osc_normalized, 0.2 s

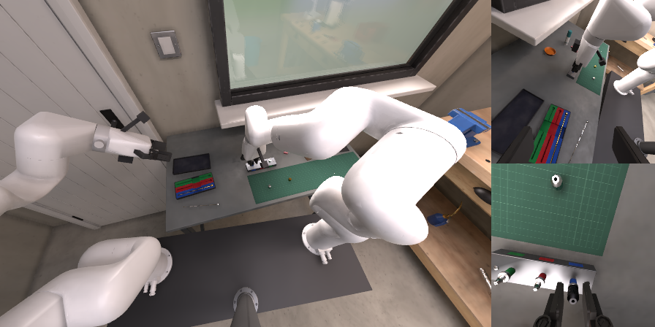R 420 -113 65, 0 0 -100, -30 95 0, 23. L 361 212 260, 12 -78 -62, -83 -42 36, 89. Camera -31 -11 694, 57 -8 -82, -15 -99 0

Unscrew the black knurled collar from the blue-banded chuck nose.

[0.000, 0.000, 0.000, 0.000, 0.001, -0.005, 0.99, 0.000, 0.000, 0.000, 0.000, 0.000, 0.000, -1.00]
